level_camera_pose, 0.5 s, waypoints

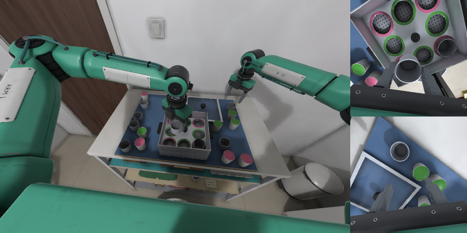R 334 416 527, -1 100 -1, 62 0 -78, 67. L 6 393 311, 0 100 0, 73 0 -69, 52. Base. Camera 566, 0 74 67, 100 0 0
R584604382499600499562500422067 L501598328500600500573500431052 B500500500

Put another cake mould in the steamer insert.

R594616394499600500562501422067 L511603319501600500575499433049
